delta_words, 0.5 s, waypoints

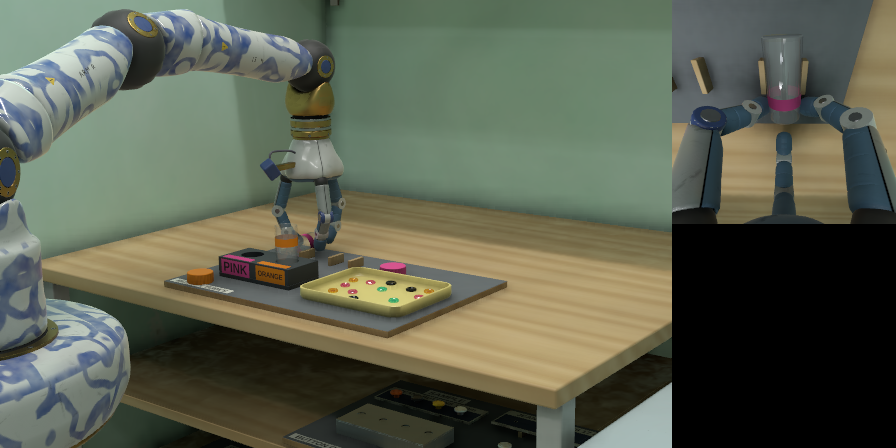R -42 376 1602, 0 100 0, -35 0 94, 36, tips 0 -23 147, 20 13 147, -27 16 147. Base. Camera 406, -1 22 98, 100 3 0

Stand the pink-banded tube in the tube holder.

R left 3 up 52 near 22 tipaway 8 cw 8 tipright 7 close 16t500507498i492490496m499500500
